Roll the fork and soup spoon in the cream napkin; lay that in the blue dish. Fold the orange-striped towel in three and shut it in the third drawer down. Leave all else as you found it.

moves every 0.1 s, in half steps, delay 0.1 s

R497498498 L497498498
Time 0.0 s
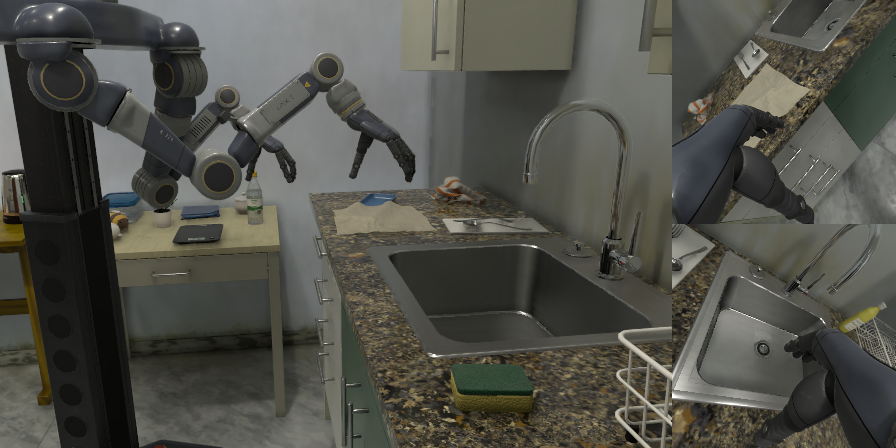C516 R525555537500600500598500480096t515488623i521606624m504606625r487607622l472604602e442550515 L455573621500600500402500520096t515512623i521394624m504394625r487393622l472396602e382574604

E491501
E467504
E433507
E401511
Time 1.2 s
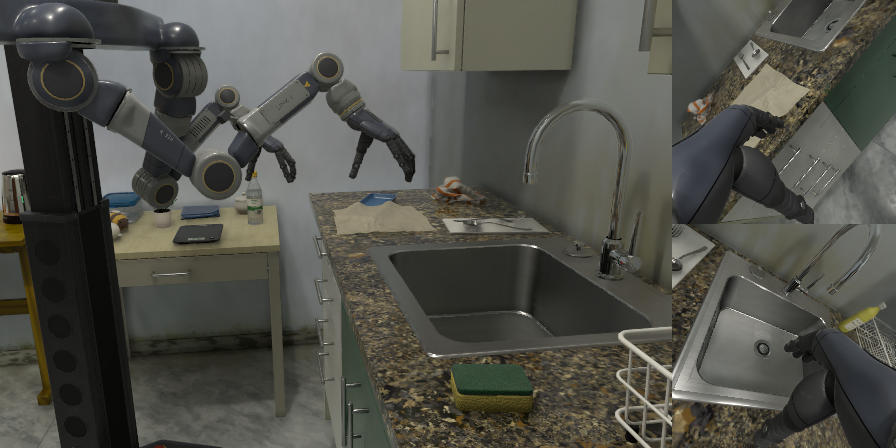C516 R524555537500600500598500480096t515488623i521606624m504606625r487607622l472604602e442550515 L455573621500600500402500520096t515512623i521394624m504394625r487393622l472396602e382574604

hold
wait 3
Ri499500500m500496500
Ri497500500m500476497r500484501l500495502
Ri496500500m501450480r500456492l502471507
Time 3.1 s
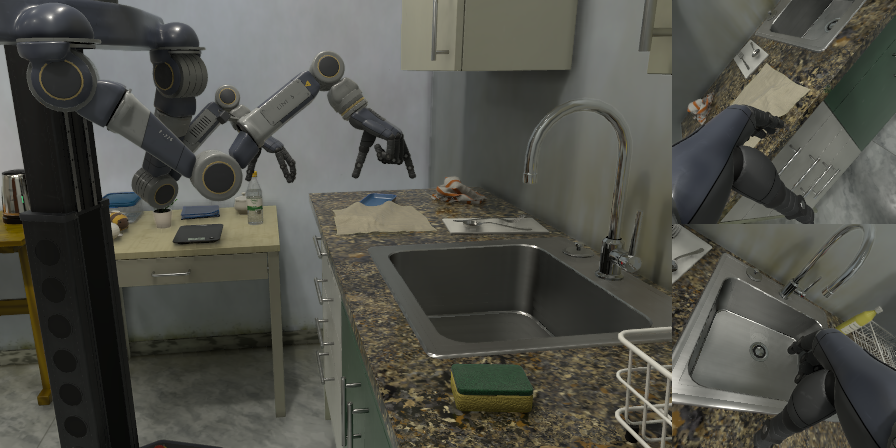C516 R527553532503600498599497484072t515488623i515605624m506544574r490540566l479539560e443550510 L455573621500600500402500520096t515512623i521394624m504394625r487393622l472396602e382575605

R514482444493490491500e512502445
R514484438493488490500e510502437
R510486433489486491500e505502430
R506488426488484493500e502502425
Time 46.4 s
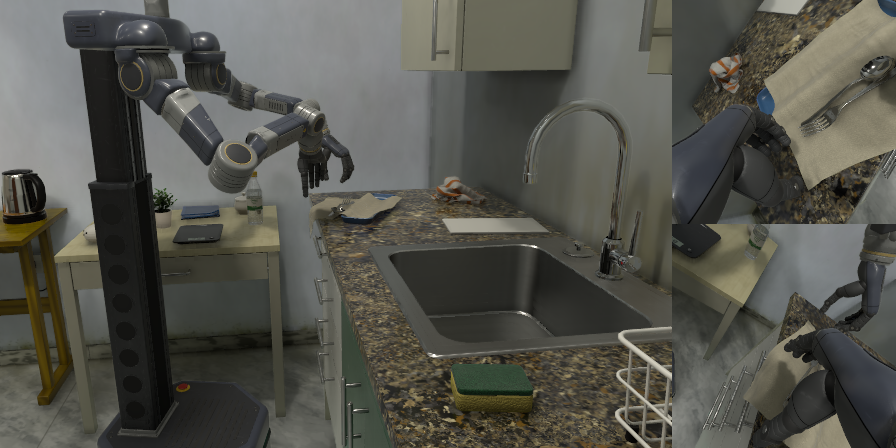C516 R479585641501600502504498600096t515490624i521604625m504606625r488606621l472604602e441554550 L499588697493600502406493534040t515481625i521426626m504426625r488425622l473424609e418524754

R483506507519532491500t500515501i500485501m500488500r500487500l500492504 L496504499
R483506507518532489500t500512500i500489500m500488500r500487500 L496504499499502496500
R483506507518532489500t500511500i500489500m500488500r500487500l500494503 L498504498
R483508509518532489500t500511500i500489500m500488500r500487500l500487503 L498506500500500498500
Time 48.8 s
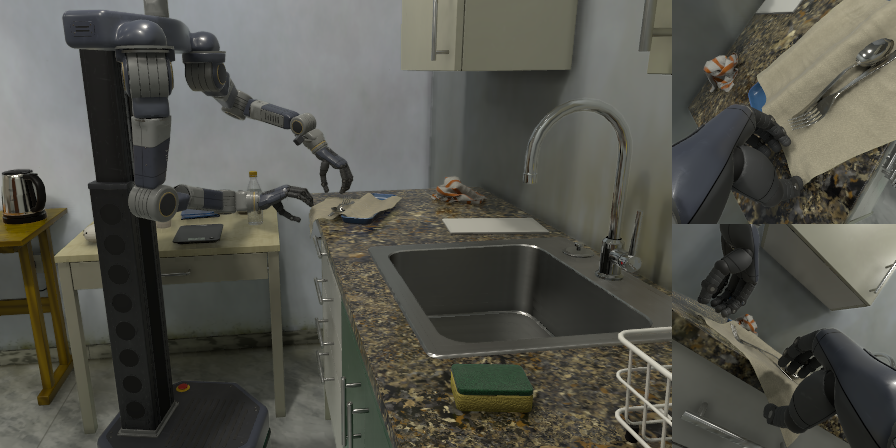C516 R476607660580559506559419505048t515515625i521579625m504579625r488579621l472581609e385578587 L499599697500600500406500535040t515481625i521426626m504426625r488426622l473424609e413532752

R534512509501506496500e488488563 L497522496
R543502501 L499522496
R532494499500502500500t500505500i500495500m500495500r500495500l500495500 L500518498t500495500i500506500m500505500r500505500l500504500
R512486498500506500500 L500508498
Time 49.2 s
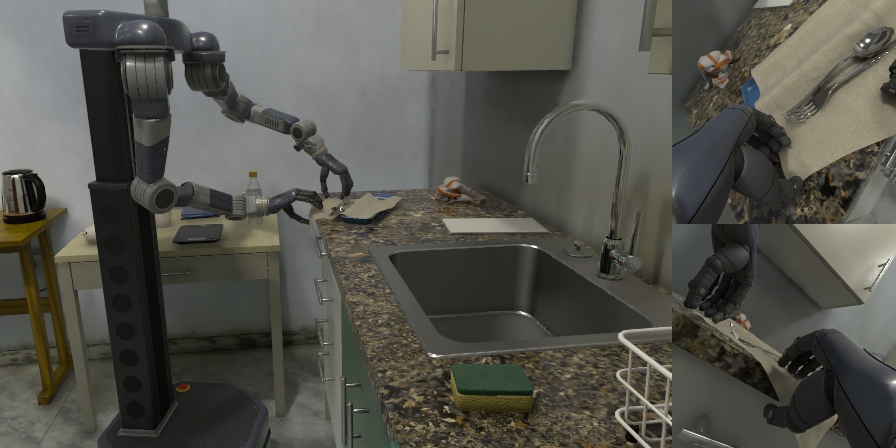C516 R484608662582558504558418503046t515516625i521577625m504577625r488577621l472579609e384576597 L499603697500600500406500535038t515480625i521428626m504427625r488427622l472424609e413534751

R497482496500508498500t500505500i500495500m500495500r500495500l500495500 L500502498t500495500i500506500m500505500r500505500l500504500
R493480497500510498500t500505500i500495500m500495500r500495500l500495500 Lt500494500i500506500m500505500r500505500l500505500
R493482495500510500500t500504500i500495500m500495500r500495500l501495500 L502502498t500494500i500506500r500505500l500505500
R493484493500510502500t500504500i500495500m500495500r500495500l501495500 L502504498t500494499i500506499m500505500r500505500l500505500
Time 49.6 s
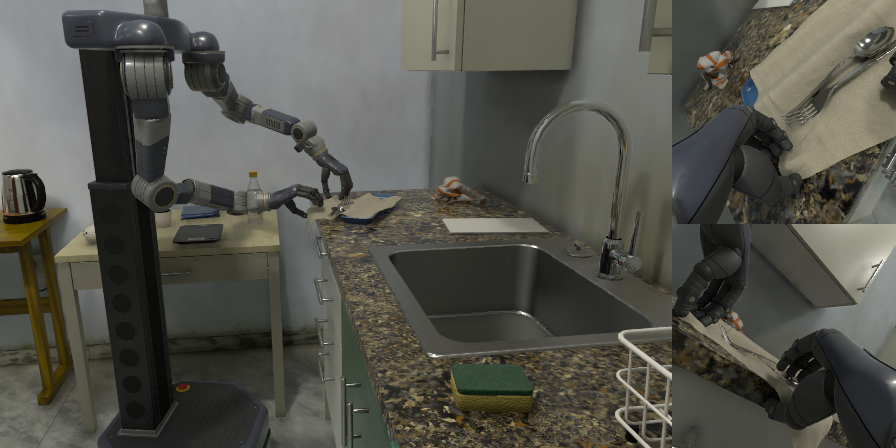C516 R484604661582557498557418499032t515523625i521570625m504570625r488570621l472572609e383575600 L500603697500600500407500536026t515475625i521435626m504434625r488434622l472431609e413535751

R492488487500512502500t500505500i500495500m500495500r500495500l500495500 L502504498t500493499i500506499m500505500r500505500l500505500
R488496478500516502500t500505500i500495500m500495500r500495500l500495500 L502504498i500505500m500505500r500505500l500505500
R487500472501518504500t500505500i500495500m500495500r500495500l500495500 L504502497t500494500i500504500m500505500r500505500l500506500
R487502472501518504500t500505500i500495500m500495500r500495500l500495500 L504502497t500495500i500504500m500505500r500505500l500506500
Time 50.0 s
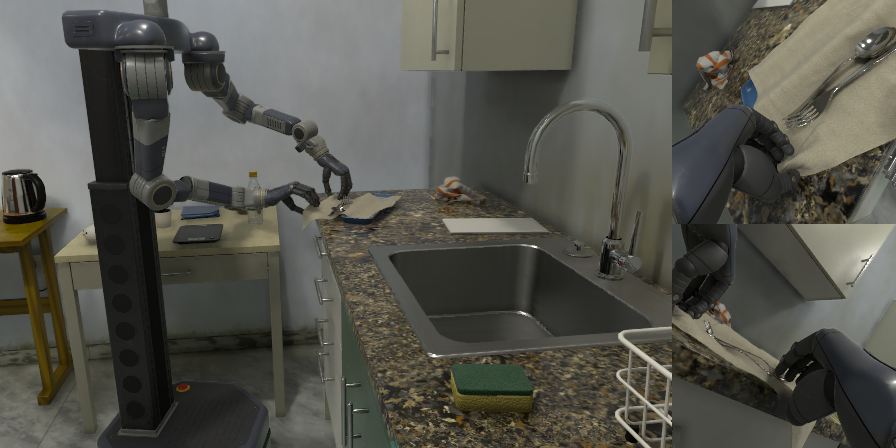C516 R482603657580559489559419492021t515528625i521564625m504564625r488564621l472566609e381575601 L501603697500600500406500535014t515470624i521442625m504440625r488441622l472437609e414535750

R487502472501518504500t500505500i500495500m500495500r500495500l500495500 L502502498t500495500i500504500m500505500r500505500l500506500
R489502471501516504500t500505500i500494500m500495500r500495500l500495500 L502502498t500493499i500504500m500505500r500506500l500506500
R491502479501512504500t499505500i500494500m500495500r500495500l500495500 L504504497t500492499i500505500m500505500r500506500l500506500
Rt499505500i500494500m500495500r500495500l500495500 Lt500493500i500505500m500505500r500506500l501506500
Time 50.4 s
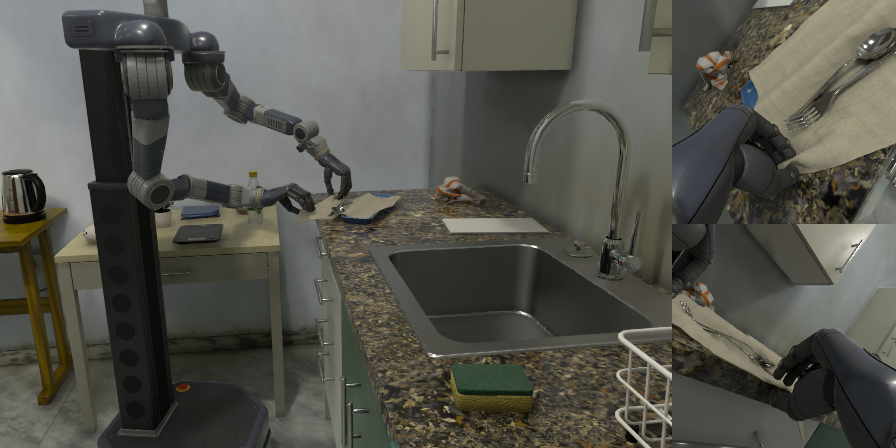C516 R479604651576562481560421485008t515534625i521557626m504558625r488558622l472559609e380574602 L501603696500600500406500535005t515466625i521447625m504446625r488448622l472445610e415535750

R497500496500502500500t500506500i500494500m500495500r500495500l500495500 L500502498t500494500i500505500m500505500r500505500l501506500
R498500498t500506500i500494500m500495500r500495500l500494500 L500504498t500493500i500505499m500505500
Rt500506500i500493499m500495500r500495500l500494500 L502504498t500491499m500505500
R496500501t500507499m500494499r500495500l501494500 Lt500489499
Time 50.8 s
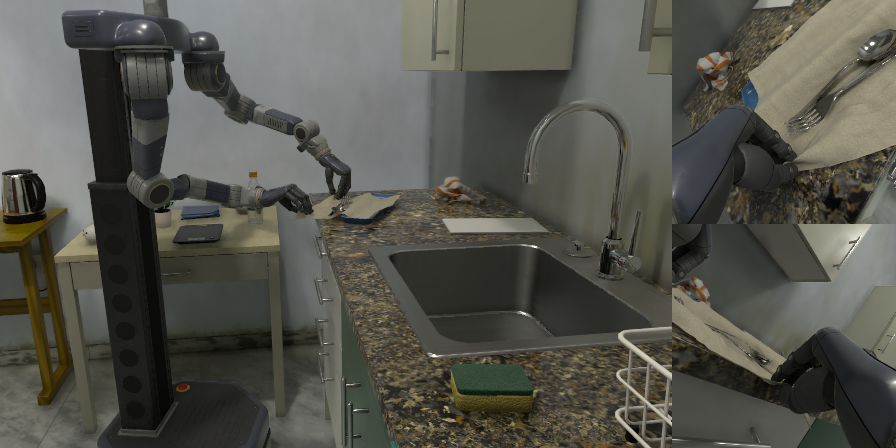C516 R479604651576562480560421485000t515539625i522552626m504551626r488551622l472552609e380574603 L502603696500600500406500535000t514465626i521451625m504452626r488452622l473451610e416535750

Rt500508499m500495500r500496500 Lt501488498
Rt501510497i499493498m500498499r500497500 Lt502481493i499508497m501505497
R500500498t503523490i498486494m501494496 Lt504467487i498516493m501508495
Rt504535483i497479491m501491494 Lt505457480i497521490m501511494
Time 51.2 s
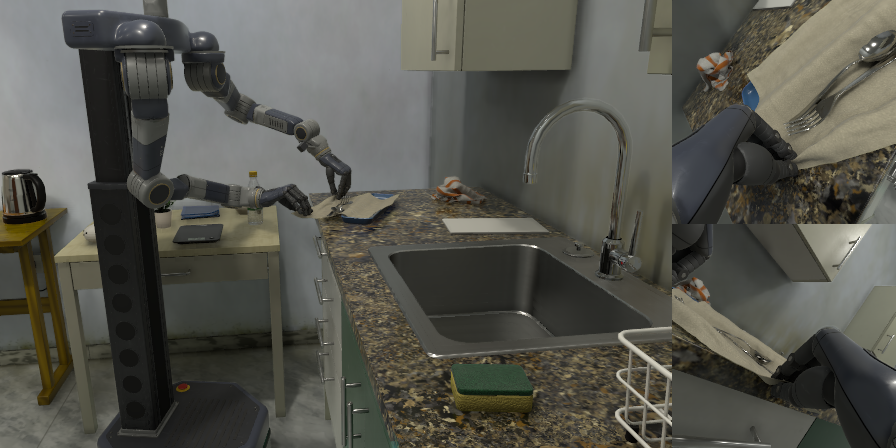C516 R479604651576562480560421485000t514541625i522550626m504550626r488547622l473549609e380574603 L502603696500600500406500535000t514463626i521450625m504452626r488453622l473451610e416535750

Rt505537481i496479490m501490494
hold
hold
hold
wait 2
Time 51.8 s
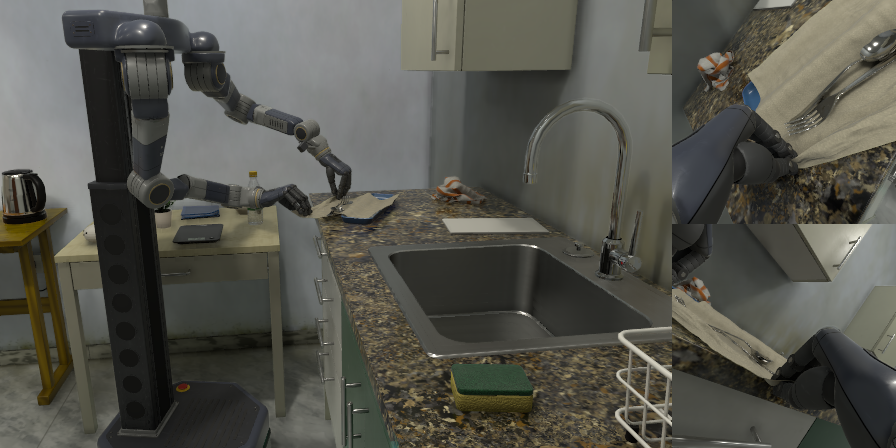C516 R479604651576562480560421485000t513542625i522550625m503550626r488547622l473548609e380574603 L502603696500600500406500535000t516462626i522450626m507451627r488453622l473451610e416535750

hold
R505490495504502512500 L501498496
R509480494507504521500 L503490495
R509476494508504525500 L505484495m498512493
R507476495506504525500 L503480495
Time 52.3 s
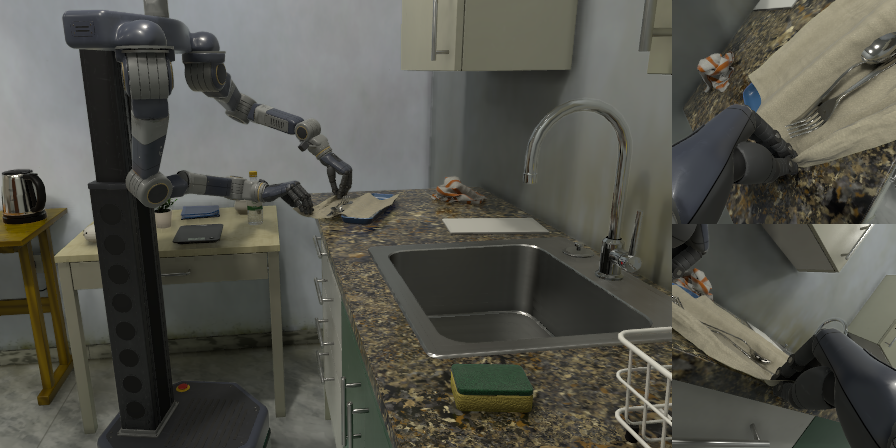C516 R480602650567572481569430480000t513543625i522550625m503550626r488547622l473548609e378573604 L503601696500600500406500535000t515461626i522450626m506451627r488453622l473451610e417534750

R507476495506504523500 L503480495
R507476493507504521500 L504480497
R505486493504502513500
hold
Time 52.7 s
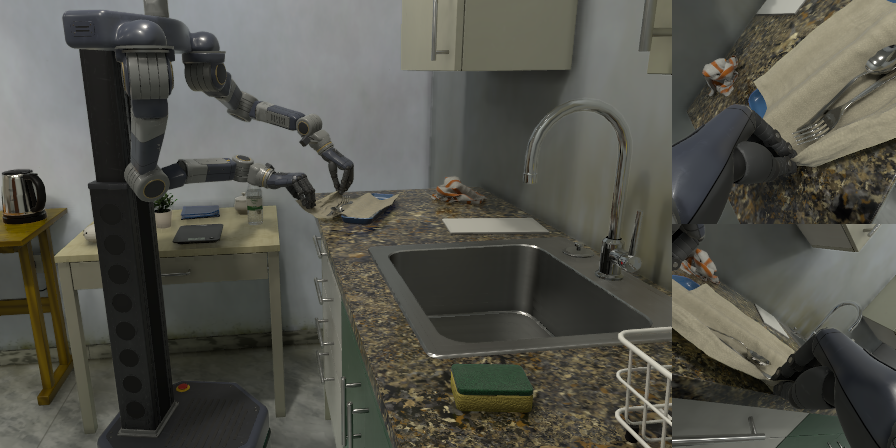C516 R482598650555582483578443476000t513543625i522550626m503550626r488547622l473548609e375570610 L504598695500600500406500535000t515460626i522449626m503453626r488453622l473451610e418533751

R498498498500502500500 L498498498
R498498498
hold
hold
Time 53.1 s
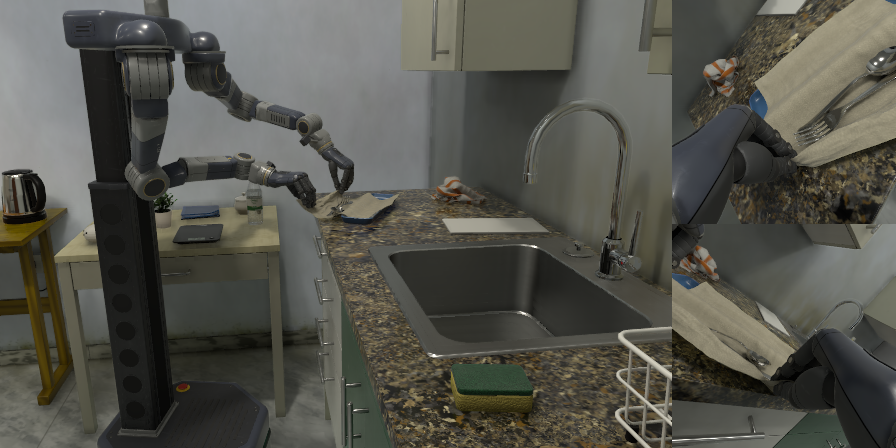C516 R482598650555582482578443475000t513543625i522550626m503550626r488547622l473548609e375570610 L504598695500600500406500535000t515460626i522449626m503453626r488453622l473451610e418533751

Re516512485
Re528520473
Re532518471
Re530514475
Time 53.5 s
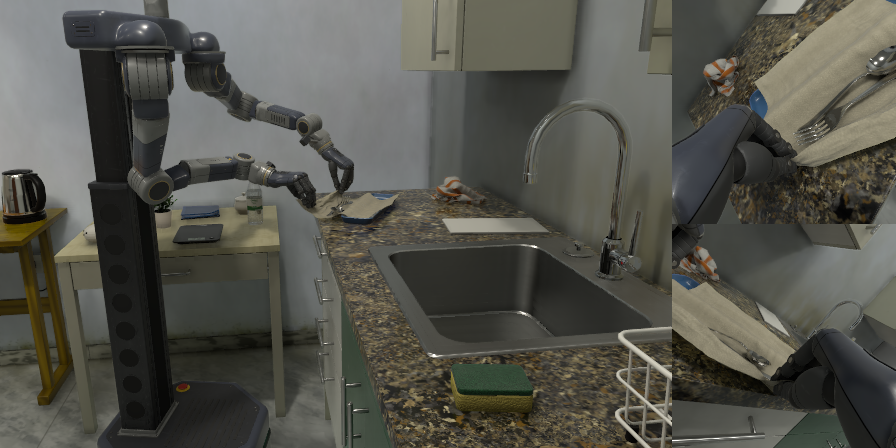C516 R482598650555582482578442475000t513543625i522550626m503550626r488547622l473548609e380573606 L504598695500600500406500535000t515460626i522449626m503453626r488453622l473451610e418533751

Re531514477
Re529512479
Re527510481
Re526508484
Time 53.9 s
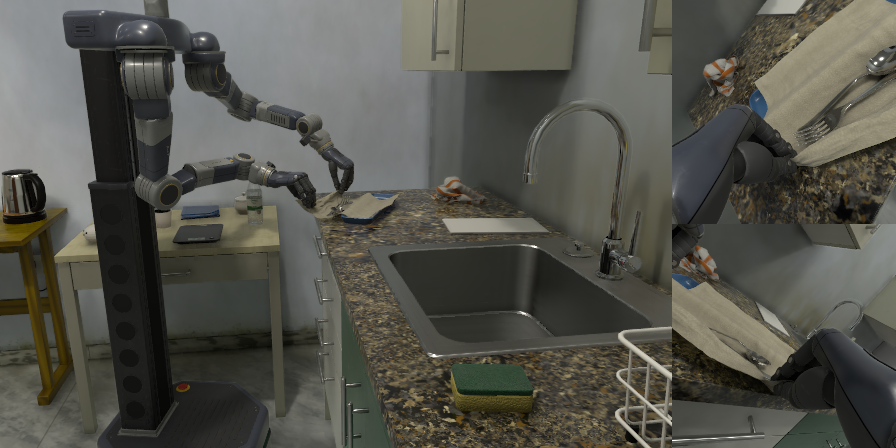C516 R482598650555582482578443475000t513543625i522550626m503550626r488547622l473548609e386576601 L504598695500600500406500535000t515460626i522449626m503453626r488453622l473451610e418533751

Re524506486
hold
hold
hold
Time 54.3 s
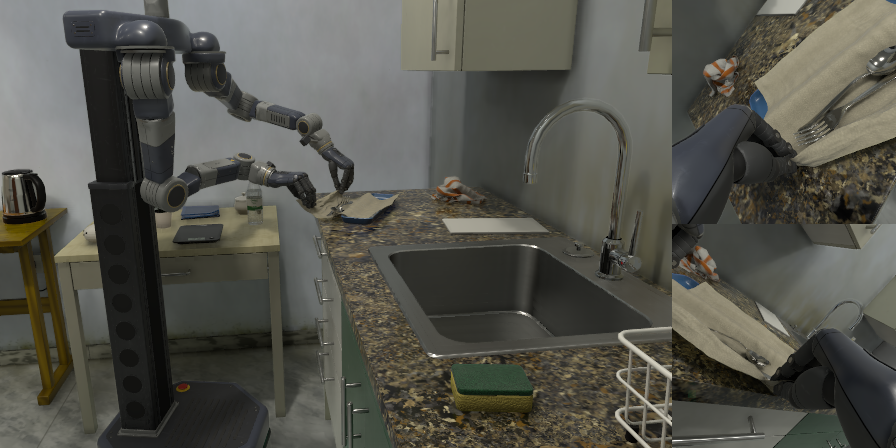C516 R482598650555582482578443475000t513543625i522550626m503550626r488547622l473548609e389577599 L504598695500600500406500535000t515460626i522449626m503453626r488453622l473451610e418533751

hold
R499498496506488501500
R501496494514476502500
R500496490516470501500e494512436
R501494492516470499500e494508436
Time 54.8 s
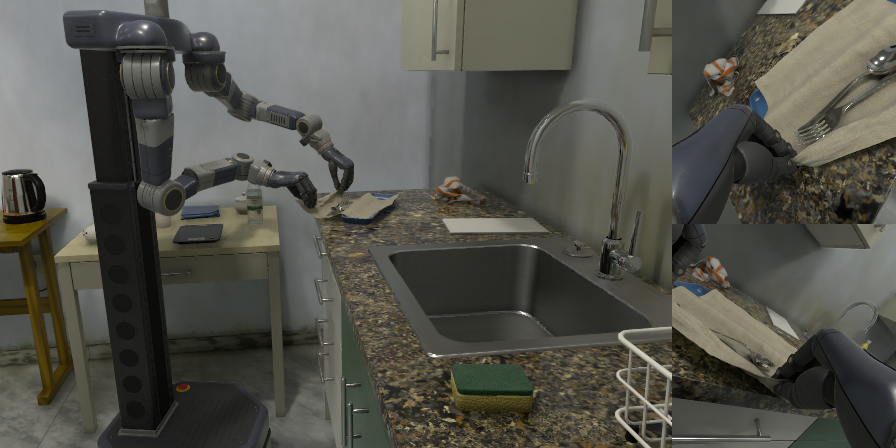C516 R482598649555583497582445482000t513543625i522550625m503550626r488547622l473548609e389579589 L504598695500600500406500535000t515460626i522449626m503453626r488453622l473451610e418533751

R501494494516470499500e500506437
R503494493516470501500
R503494493516472501500
R503496493516472499500
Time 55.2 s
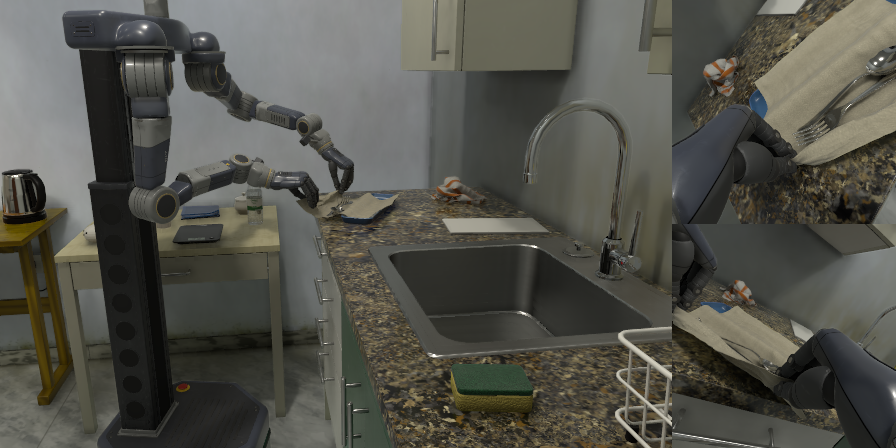C516 R483597649553583519585447494000t513543625i522549625m503550626r488547622l473548609e390579575 L504598695500600500406500535000t515460626i522449626m503453626r488453622l473451610e418533751

R503496493516470499500e521492432
R503496491516470501500
R503494493516472501500e528486437
R505496493514474500500
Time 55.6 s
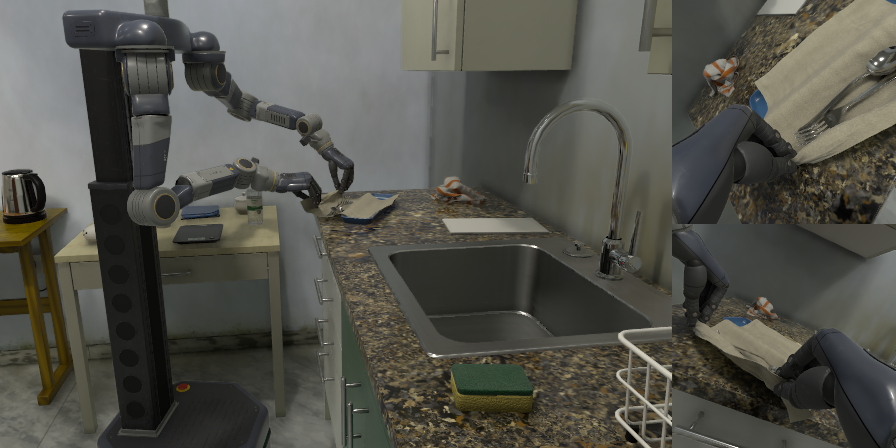C516 R484596649546579540585448507000t513544624i522549625m503550626r488547622l473548609e395577561 L504598695500600500406500535000t515460626i522449626m503453626r488453622l473451610e418533751

R501496496510482498500
R499498496504494499500
hold
hold
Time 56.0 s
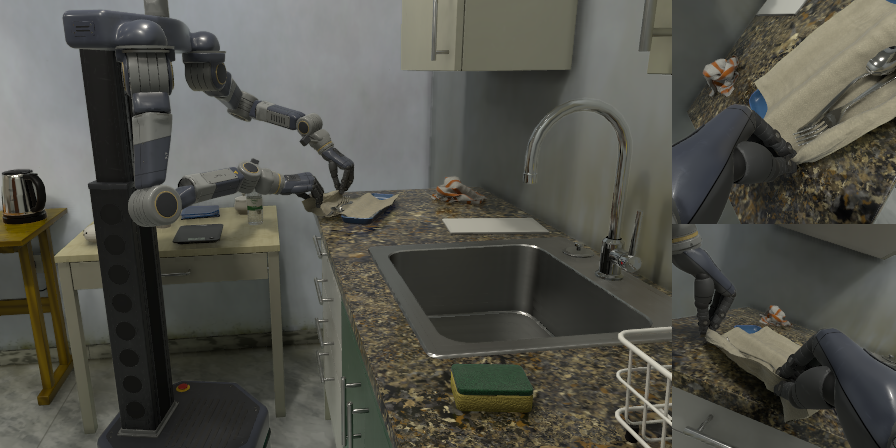C516 R485595649543577547584447511000t513544624i522549625m503550626r488547622l473548609e397576556 L504598695500600500406500535000t515460626i522449626m503453626r488453622l473451610e418533751

hold
hold
Re509498492
Re531492479
R495500497e549484468
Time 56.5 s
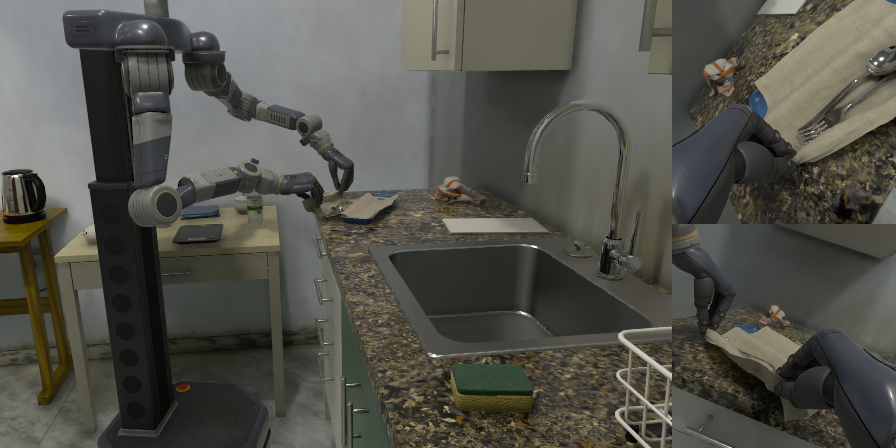C516 R484596649543578547584447511000t513544624i522549625m503550626r488547622l473548609e400575554 L504598695500600500406500535000t515460626i522449626m503453626r488453622l473451610e418533751

Re561478466
R498498498e568472469
Re574466472
Re579462475
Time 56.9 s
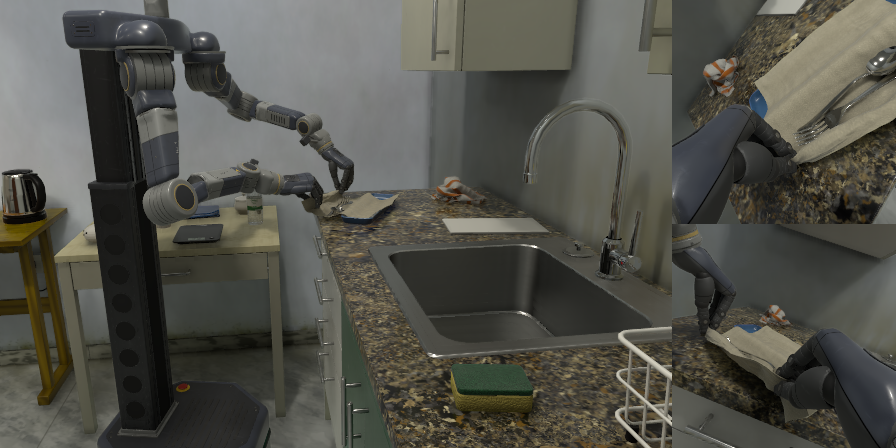C516 R484595649543577547584447511000t513544624i522549625m503550626r488547622l473548609e414569547 L504598695500600500406500535000t515460626i522449626m503453626r488453622l473451610e418533751

Re580456481
Re581452487
Re580446495
Re579444501
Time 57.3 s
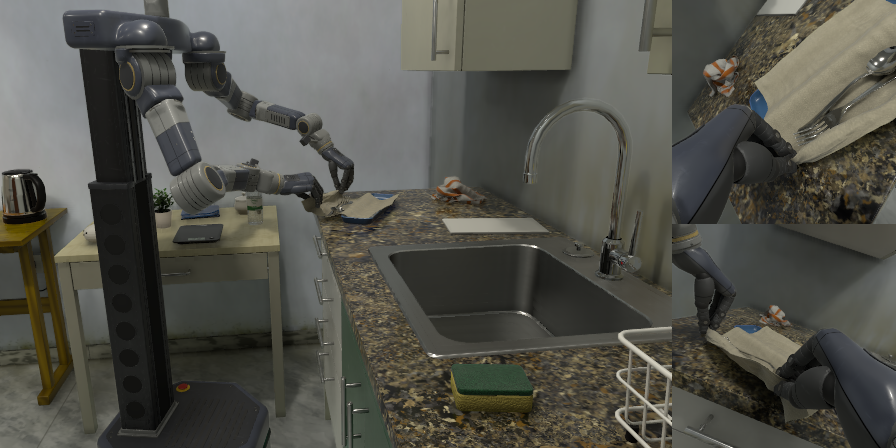C516 R485595649543577547584447511000t513544624i522549625m503550626r488547622l473548609e432559545 L504598695500600500406500535000t515460626i522449626m503453626r488453622l473451610e418533751

Re579440510
Re574440516
Re547458515
hold
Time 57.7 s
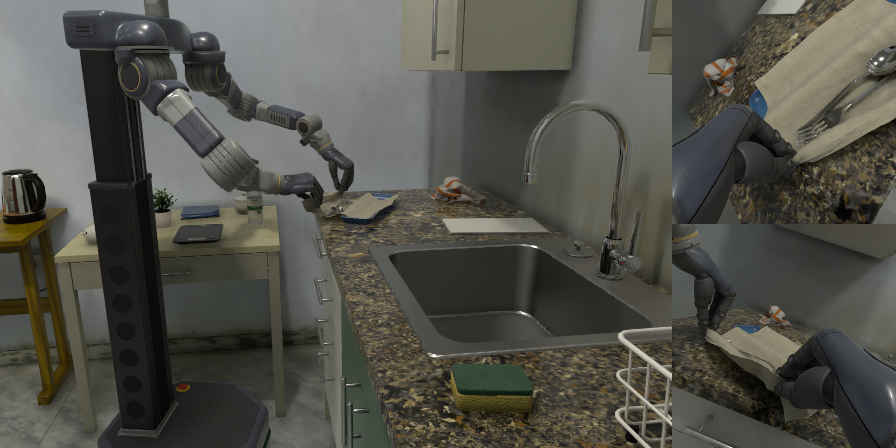C516 R485595649543577547584447511000t513544624i522549625m503550626r488547622l473548609e446548547 L504598695500600500406500535000t515460626i522449626m503453626r488453622l473451610e418533751

hold
hold
R505492495496508513500 L502496498501500504500
R513488494490516526500 L508494497504500510500
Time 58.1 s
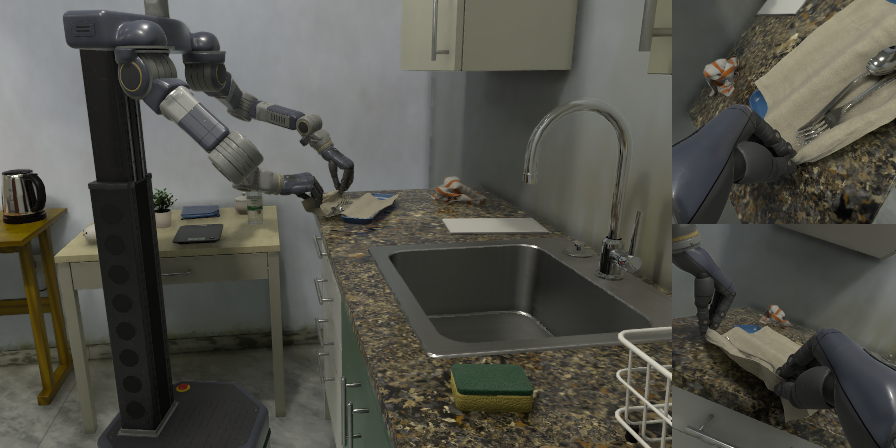C516 R485595649542578546585448510000t513544624i522549625m503550626r488547622l473548609e447547548 L504598695499600500406499535000t515460626i522449626m503453626r488453622l473451610e419532751

R515486495486516529500e524482520 L510492496506498511500
R514486496488516528500e526480524 L508492497504498512500
R512486496488518528500e524482524 L506492497504498512500
R512486496488518528500e523484529 L503492495506500511500
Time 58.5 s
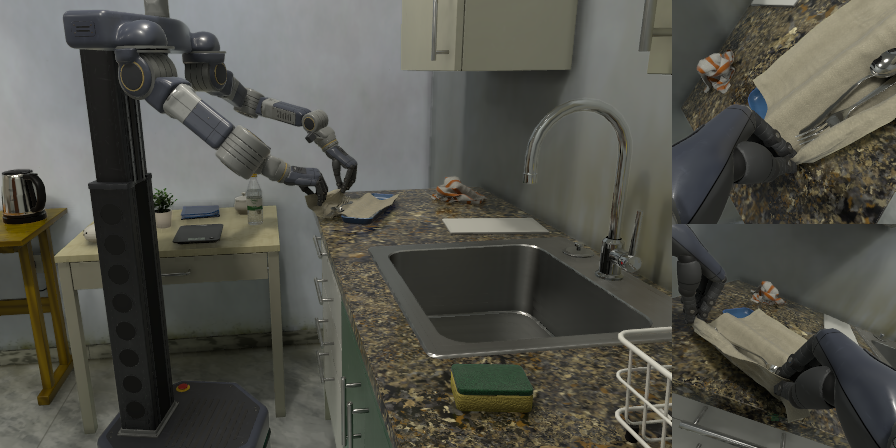C516 R488593648529589534595468502000t513544624i522550625m503550626r488547622l473548609e452544553 L506597695491600503407490534000t515460626i522449626m503453626r488453622l473451610e426529750

R513488494488516528500e523482529 L506492497506500509500
R513490494489516530500 L508494497504498510500
R514490496489518530500 L506494497504498512500e535482490
R514492496486518529500 L506494497504498512500
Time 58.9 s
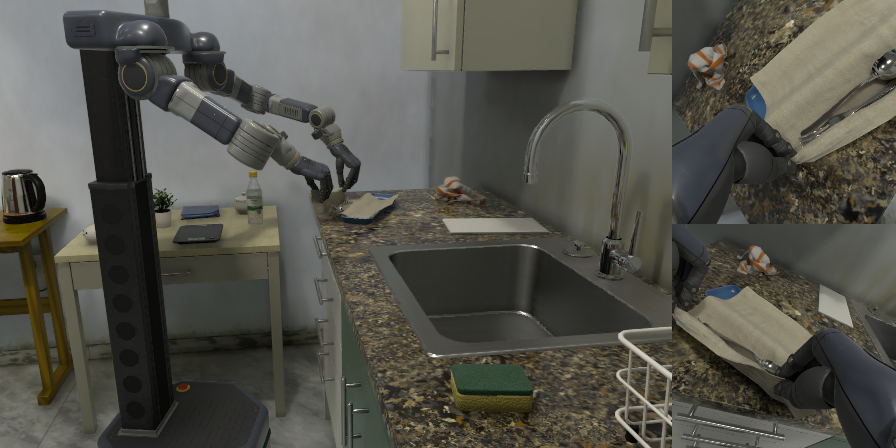C516 R491591647512597523599490492000t513544624i522550626m503550626r488547622l473548609e456540559 L507596694482598506407481533000t515459626i522448626m503453626r488453622l473451610e433525748

R515492493489516530500 L508496497504498514500
R519492491491514532500 L511496494507500515500
R524496488493512532500 L515494492507500517500
R530500487495510533500 L519496493507500519500
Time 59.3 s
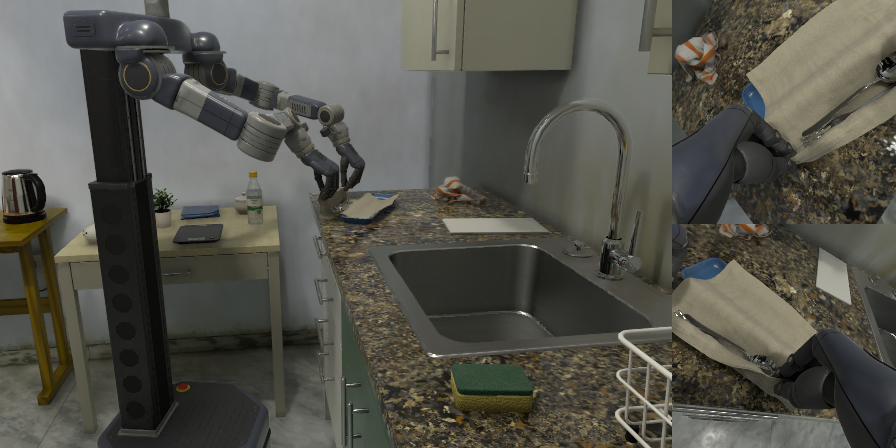C516 R494590645491598515597512480000t514544624i522550626m503550626r488547622l473548609e459537565 L509595694472595510410470531000t515459626i522448626m503453626r488453622l473451610e441523745

R530504487495510533500e514480524 L519500493507500521500
R530508487495510533500 L519504493507500521500
R530512487499508533500 L519504493507500521500
R530516487501506534500 L517506493507500519500
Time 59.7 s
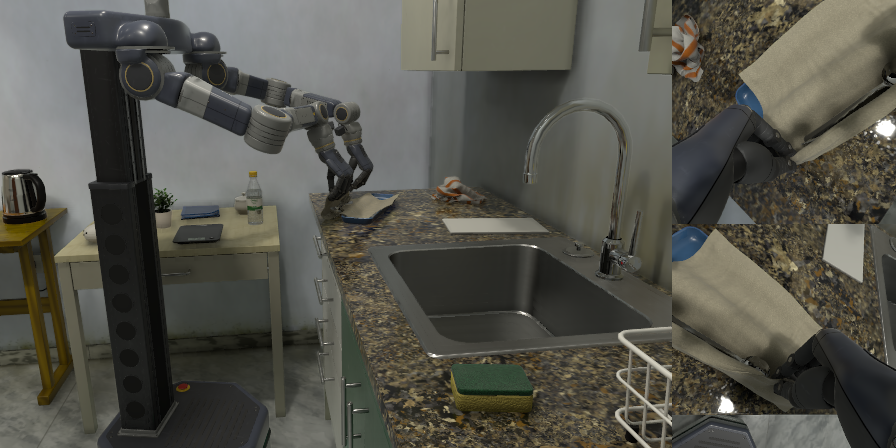C516 R500591643467593513589535472000t514545624i522551626m503550626r488547622l473548609e462534571 L513595693457589514416454529000t515459626i522448626m503453626r488453622l473451610e452521737

R530522485505502534500 L517508491507500517500
R528526483509500531500 L515510492506500513500t505462481m502509494
R516520487507500517500 L507504495505500507500t503473488i498514494m502503497r499496500l499495500
R505508493 L498498498t501496496i499499498m500491499r500491500l498489501
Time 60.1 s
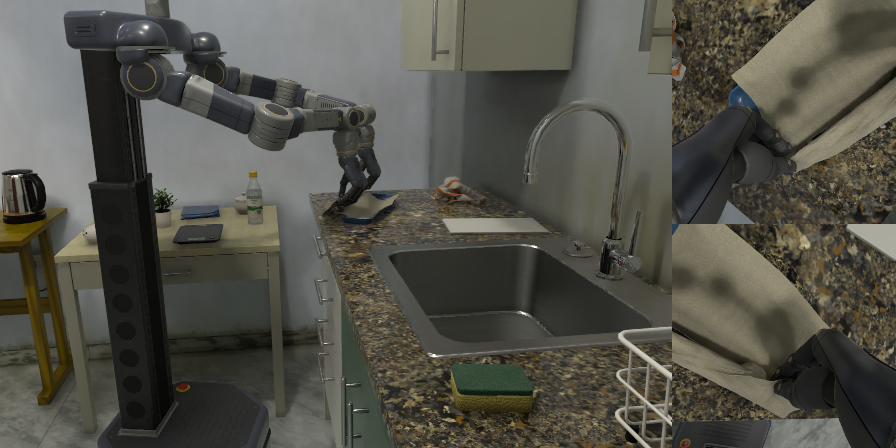C516 R506595641446582519577557473000t514545624i522551626m503550626r488547622l473548609e462533577 L517597691446582518422443527000t516459626i523448626m506451626r488452622l473451610e459521729

L492494501t499512498i498488499m499485499r499480502l499484500
L490494502t499516499i498488499m499487499r500485501
L492494501t499516500i498487499m499489500r500491499l501494499
L494494499t500507500i499495500m499495500r501498498l501495499e502492500
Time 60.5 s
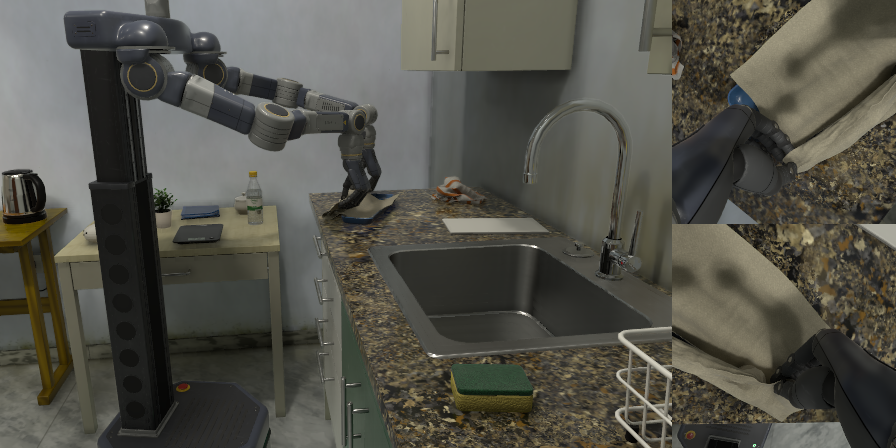C516 R506596641446582519578557474000t514545624i522551626m503550626r488547622l473548609e462534577 L516596692446582519422443526018t515470624i522437625m504437625r487435623l472435610e459521730

L494494499t500501500l501496500
Rt505532483i496479490l500501500 L494496501t500504501i500497501m500496501r500495500l500493500
R494496499t504521489i498488494m501496496r499505500l499505500 L501496504t500506500i500494500m500493500r500493500l500492500
R492494499t502500498i499504500m501507499r500510500l498513501 L507494507t500505500r500494500
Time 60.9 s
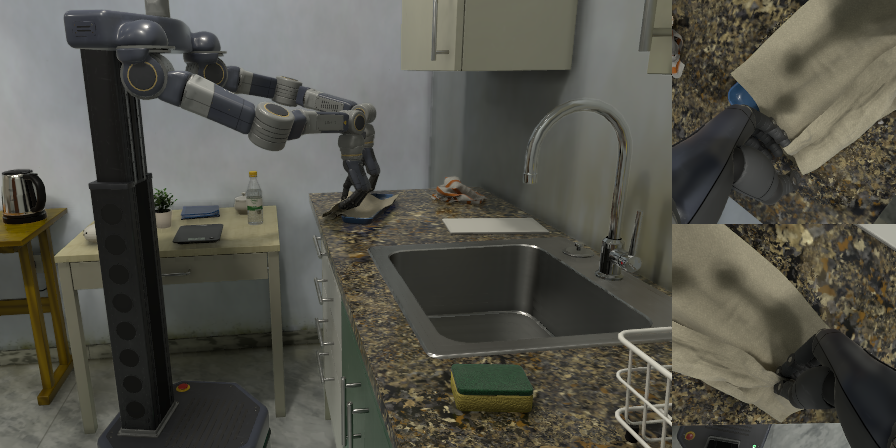C516 R506596641446582519578557474000t514545624i523551626m503550626r488547622l473549609e462533577 L516596693446582519422443526029t515475624i521431625m504431625r487431622l472429609e458520731

R494494499t501484500i499513500m501514500r499521502l499516500 L511492508m500497500
R494496499t501479501i499515500m500510500r500515501 L513494508
R494496499t501482501i498513499m500510500r501508499l501506499 L514494510
R492496499t500493500i499505499m500505500r501502498l501505500 L512494510
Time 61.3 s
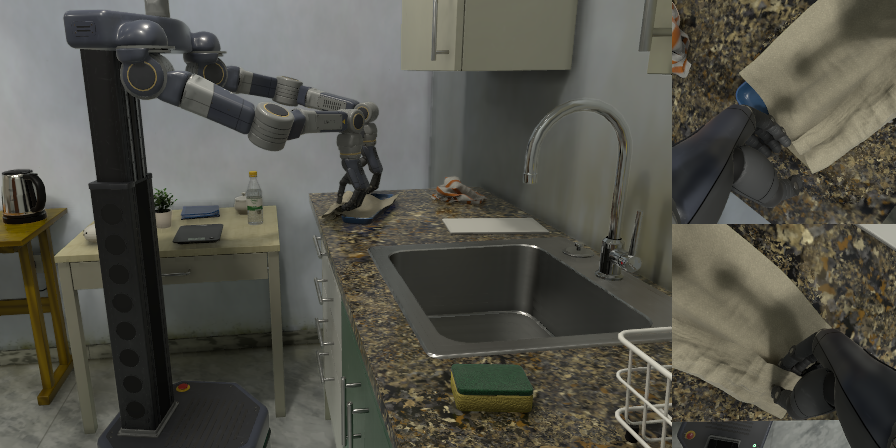C516 R505595641446582519578557474018t515530624i522564626m504563625r487566623l472565609e462534577 L519595695446582519422443526037t515479624i521427625m504426625r488426622l472424609e460519729

R492494499t500499501r500501499 L512494510
R493494497t500497500i500503500m500504500r500505500l500506500 L513492508
R499492484t500494500i500506500m500507500r500507500l500507500 L519488503
R507490468t500495500 L526484496
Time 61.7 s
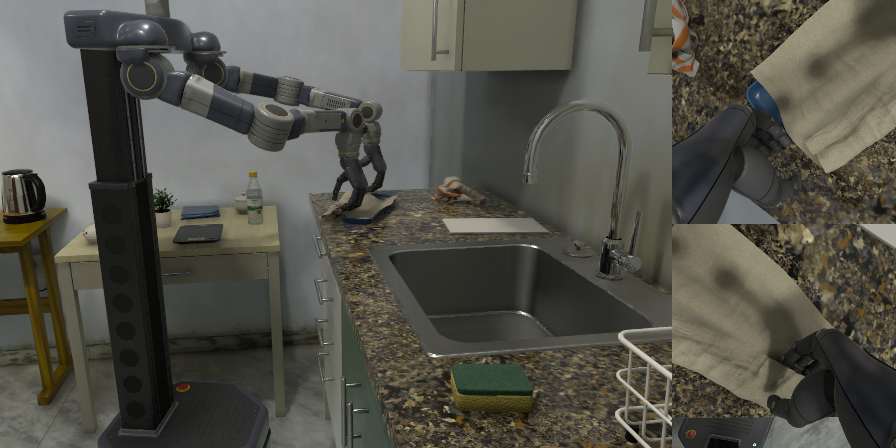C516 R504594641446582518578557474029t515525624i521569625m504569625r488569621l472571609e462534575 L522593697446582519422443526038t515479624i521427625m504427625r488426622l472424609e461519727

R513488457r500503500 L531480491
R519486454500500498500e504488475 L534478484500500498500
R530482463496500486500 L538478470494502487500
R542478473492500475500 L540480459490500473500e504492497
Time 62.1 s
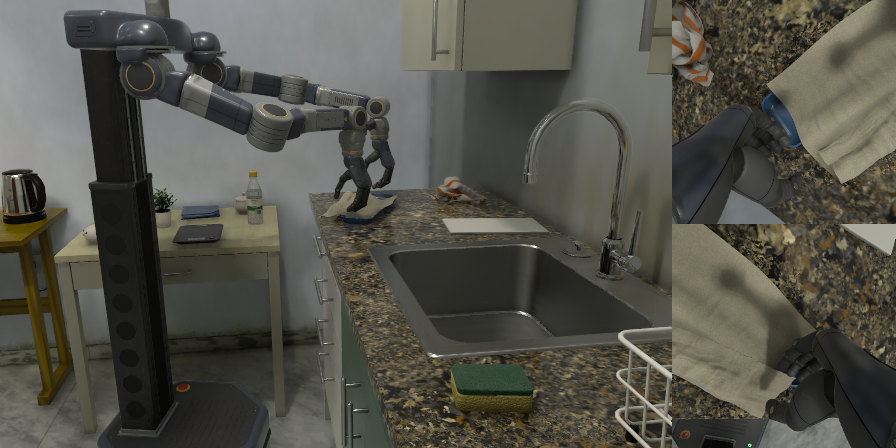C516 R509592632447583518579556473038t515520624i521573625m504574625r488574621l472575609e462532569 L530590695447583518422444527038t515479624i521427625m504427625r488426622l472424609e465518722

R548474482489500469500 L539480453489500467500
R550474486488500465500 L536482450488500465500
R552474485488500465500 L538484447488500465500
R550478486489500469500 L537484452489500467500
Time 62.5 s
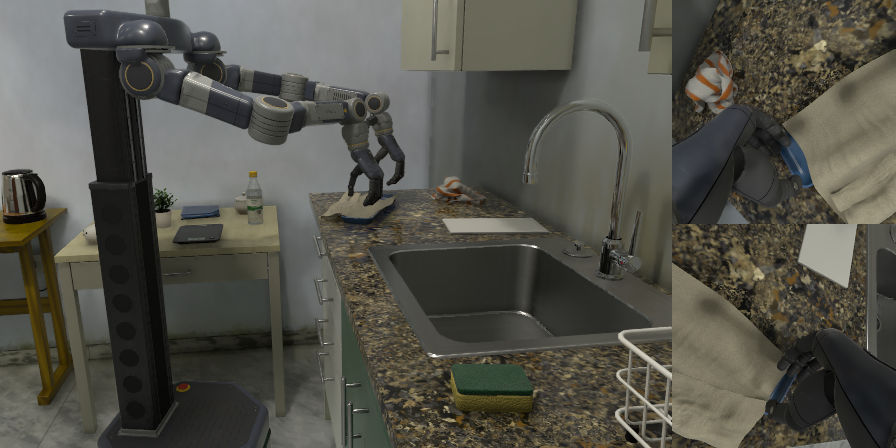C516 R521587628469594511589533469038t515520624i521573625m504574625r488574621l472575609e464528568 L540586684469594511411467531038t515479624i521427625m504427625r488426622l472424609e464518724

R531486491493500481500 L523490468493500481500
R507494495499500492500
R498498498 L497498496500500498500
hold
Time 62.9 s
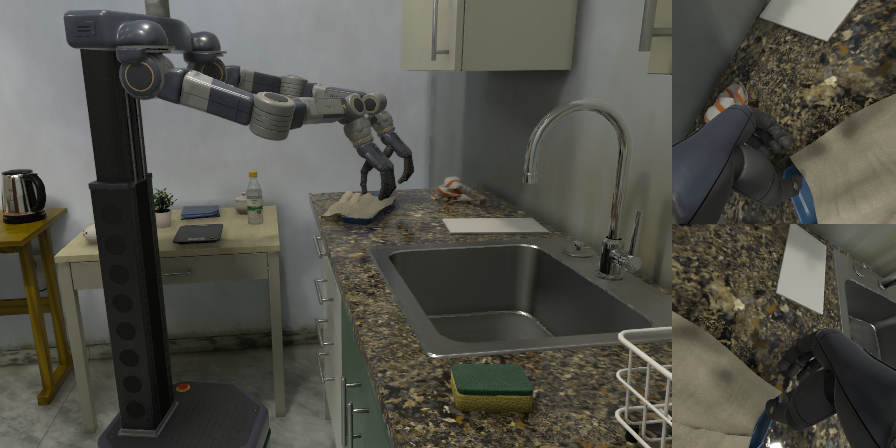C516 R527585627480598507593521469038t515520624i521573625m504574625r488574621l472575609e464527568 L545585679480598506408479532038t515479624i521427625m504427625r488426622l472424609e464518724

hold
hold
hold
R491510497497500492500t500492500i500508500m500508500r500509500l500509500 L496510501499498492500t500509500i500492500m500492500r500492500l501494500
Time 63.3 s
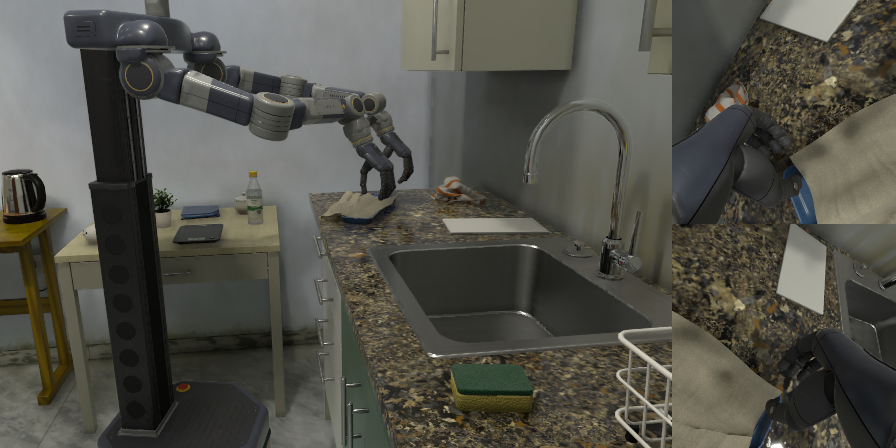C516 R527585627480598507592521469038t515520624i521573625m504574625r488574621l472575609e464527568 L545585679481598506408479532038t515479624i521427625m504427625r488426622l472424609e464518724

R486522498493500485500t500489500i500511500m500510500r500511500l501509500 L492522499495498485500t500511500i500489500m500490500r500489500l500490500
R484526499493500481500t500491500e494512491 L490526500495500483500l500492500e479518522
R484524499495502481500l500504500 L489524498495500483500l500495500
R486524498495502483500 L491524497495500483500
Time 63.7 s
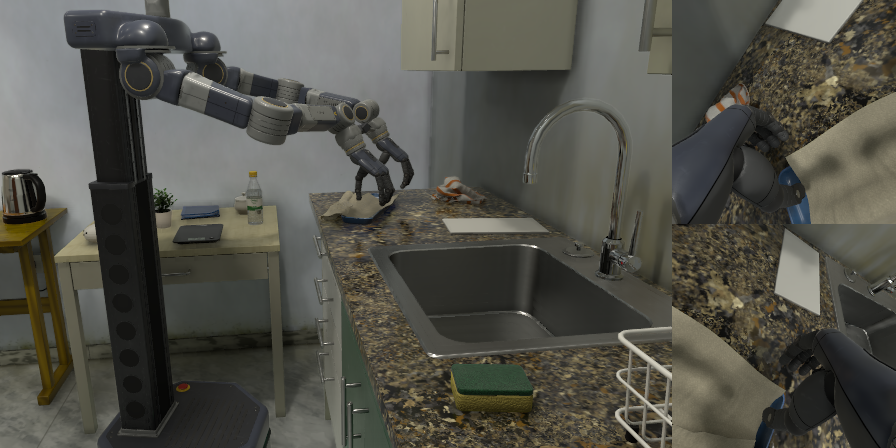C516 R525590626493600502594508467058t515510624i521584625m504583625r488584621l473585610e462530566 L544590679493600503406492532058t515490624i521416625m504417625r487416622l472414609e459522729

R488528498493500485500 L491526497495500485500
R491532497496500490500 L493530497496500490500
R494534499 L495534497
R498536498 L498536498
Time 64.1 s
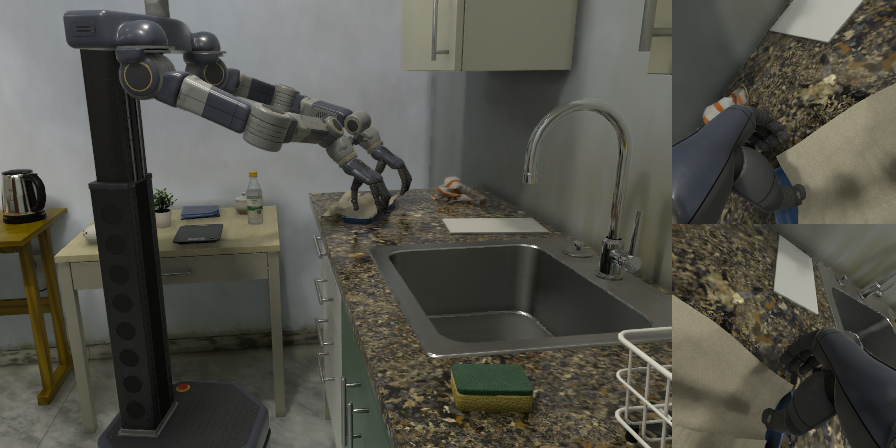C516 R524597626500600500594500467059t515510624i521584625m504584625r488584621l472587610e461534566 L544597678500600500405500532059t515490624i521416625m504417625r487416622l473413609e456528730

R498534498 L498534498
R496520499 L498520498
hold
R495502497
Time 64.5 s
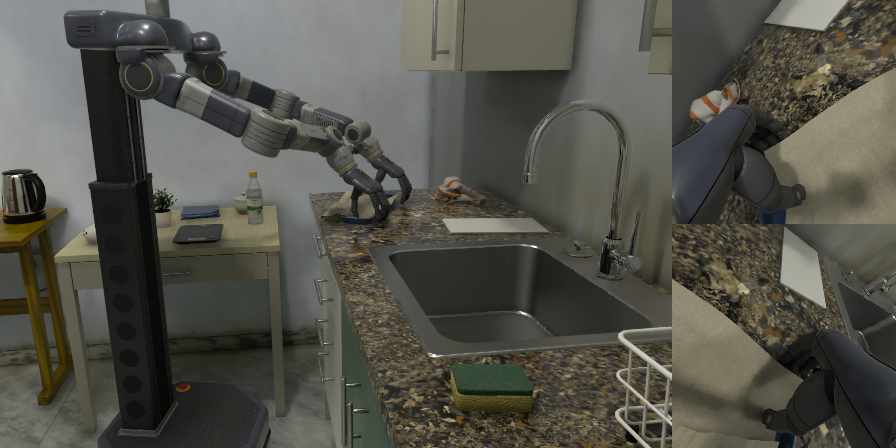C516 R524602626500600500594500467059t515510624i521584625m504584625r488584621l472587610e460536567 L544602678500600500405500532059t515490624i521416625m504417625r487416622l473413609e456531729

hold
R498502498
hold
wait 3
R494500499499498494500e502496500 L498498498499500496500
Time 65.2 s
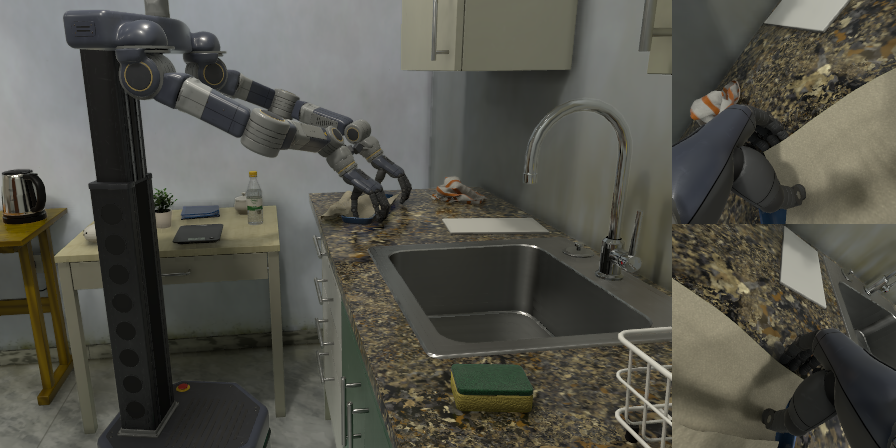C516 R524602626500600500594500467059t515510624i521584625m504584625r488584621l472587610e460536567 L544602678500600500405500532059t515490624i521416625m504417625r487416622l473413609e456531729

R494500499497498492500t500505500i500495500m500496500r500496500l500497500 L496498501497500492500t500494500i500505500m500504500r500504500l500504500
R498502498t500511500i500488500m500489500r500489500l500489500 L496500501i500512500m500511500r500512500l500512500
R502502498499500496500t500510499i500495500m500498500r500494500l500494499 L498500498t500494500m500507500r500511500
R505504495500500498500t502521497i500491499m500496499r500495500l500495499 L501500496t500495500i500505500m500505500r500505500l500504500
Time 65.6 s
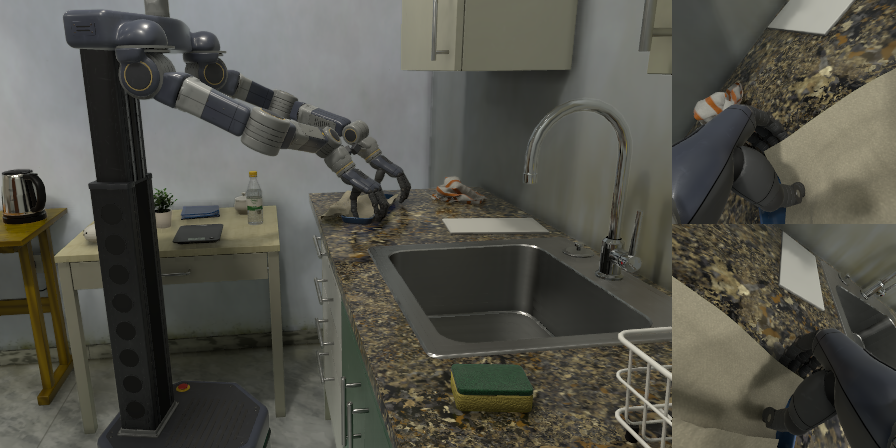C516 R523601627503600499595497468046t515515624i521576625m504577625r488577621l472579610e460535567 L543602679503600499405503532047t515486624i521424625m504424626r487423622l473422609e454531730

R507504493t503532491i500485497m500493498r500496500l500496500 Li500502500m500503500r500502500l500501500e508494497
R507502493t503530491i499484497m500490498r500495500l500496500 L502500498t500496500l500501500
R507498495t501517494i499489498m500491499r500493500l500494500 L502500498t500496500
R506496497t498477507i500510503m500502502r500500501l500501500 Lt501495500i500503500m500502500r500506500l500507500
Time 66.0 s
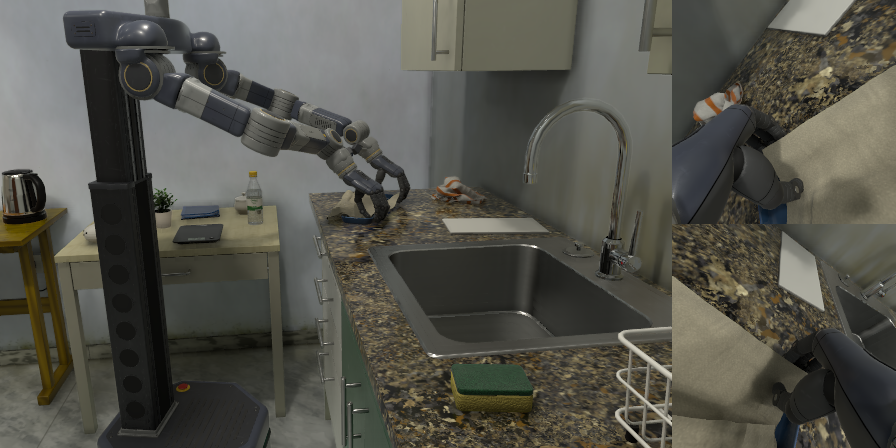C516 R525602626503600499595497468004t518546617i520563623m504569623r488572621l472574609e460536567 L544602678503600499405503532040t515482624i521428625m504428625r488427622l472425609e455530730

R504498497t497470508i501513503r500502500l500502500 L498500500500500498500t501485498i500508499m500505499r500507500
R502498498 Lt502480496i500511498m500507498l500506500
Rt499487502i500502500 Lt501487498i500507499r500505500l500504500
Rt500493501 L500498498t499510502i500492501m500495501r500494500l500494500
